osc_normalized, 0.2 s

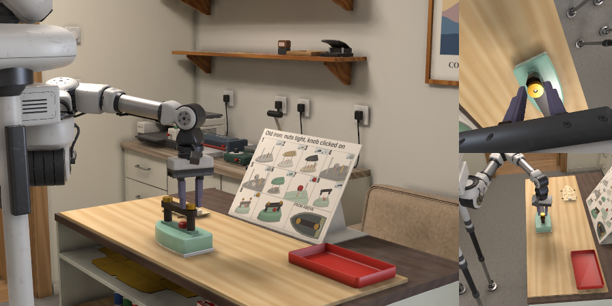R 628 7 139, -1 0 -100, -98 21 1, 32. Base. Camera -355 -1483 580, 59 79 -17, 80 -60 0

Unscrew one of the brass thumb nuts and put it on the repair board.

[-0.001, 0.002, 0.002, 0.000, -0.006, -0.664, 0.42, 0.000, 0.000, 0.000]
